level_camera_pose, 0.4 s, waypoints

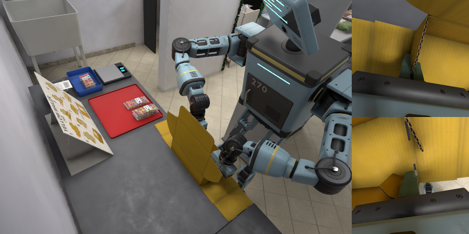R 160 843 677, 0 98 -17, -56 14 81, 0. L 232 856 464, -30 94 -19, -55 0 83, 3. Base. Camera 1734, 6 72 69, 100 -9 0
R540711419500598483444514581000 L558714366470594481445500583003 B500500500

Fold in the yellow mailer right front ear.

R542711418500599486444512582000 L559717366471593480444500583000
